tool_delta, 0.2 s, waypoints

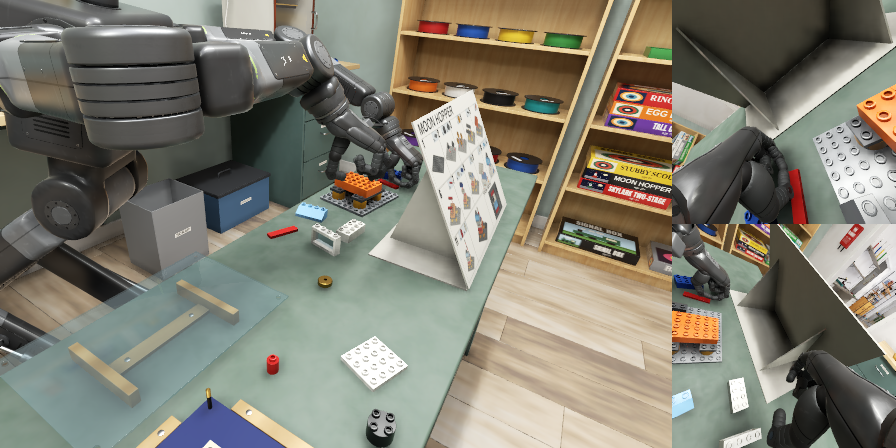R 59 277 658, 1 100 -1, 99 0 17, 24, tips 17 19 106, 16 74 108, 6 43 74, -10 40 66, -22 39 59. L 209 413 968, 0 100 -1, -86 1 50, 0, tips 17 -39 105, 19 -50 107, 7 -44 65, -10 -43 58, -22 -41 53. Base. Camera 1173, 4 49 87, 100 -8 0

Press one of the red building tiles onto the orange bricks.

R500500500500500500499t500500500i500500500m500500499r500500500l501500499 L501501498500500500500t501496499i500502499m500500500r500500500l500500500
